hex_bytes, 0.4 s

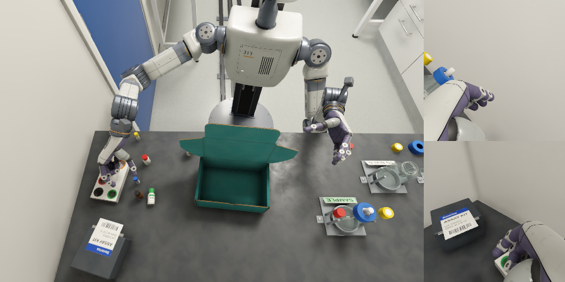R -272 716 239, 34 73 -59, -86 0 -50, 35, tips 15 12 124, 15 81 125, 6 44 74, -10 40 66, -21 39 59. L 334 603 312, -82 -8 -57, -58 7 81, 96, tips 15 12 123, 21 -106 124, 4 -106 125, -13 -107 122, -28 -104 102. Base. Camera 1638, 1 89 46, 100 -1 0

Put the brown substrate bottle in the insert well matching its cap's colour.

7D976C82980179D805A23800800800800800800800800800800800800800800800800800800800800800000800800800800800800800800800800800800800800800800800800
